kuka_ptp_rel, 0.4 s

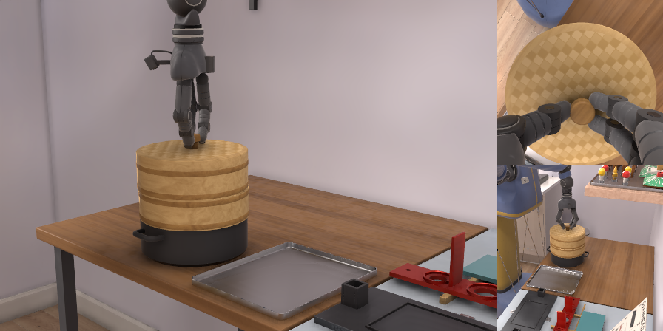R joints 127 50 -122 132 -72 14 126, 580 -266 239, 2 1 -100, 74 67 2, 19, tips 0 -21 176, 15 20 178, -15 21 178. Torso joints 668. Base. Camera -120 -1376 471, 59 78 -22, 80 -60 -1

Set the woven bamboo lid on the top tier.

PTP_REL {A1 -0.10, A2 -0.08, A3 0.00, A4 -0.19, A5 0.03, A6 -0.02, A7 -0.11}
GRIP(24.9)
SET_thumb({thumb_x 0.0, thumb_y -27.3, thumb_z 10.8})
SET_index({index_x 0.0, index_y 23.2, index_z 8.0})
SET_middle({middle_x 0.0, middle_y 21.1, middle_z 7.0})
